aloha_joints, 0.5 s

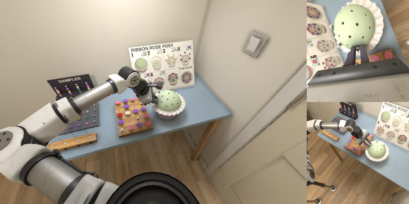R joints -72 91 86 120 83 61 41, 717 -15 906, 30 -45 -84, -95 -10 -28, 14. Torso joints 587. Base. Camera 250 -1 1379, 69 -1 -72, -1 -100 0
[-1.252, 1.582, 1.504, 2.098, 1.441, 1.061, 0.717, 0.13, 0.587, 0.000, 0.000, 0.000]

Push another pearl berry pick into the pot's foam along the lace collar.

[-1.253, 1.580, 1.506, 2.102, 1.450, 1.054, 0.715, 0.27, 0.587, 0.000, 0.000, 0.000]
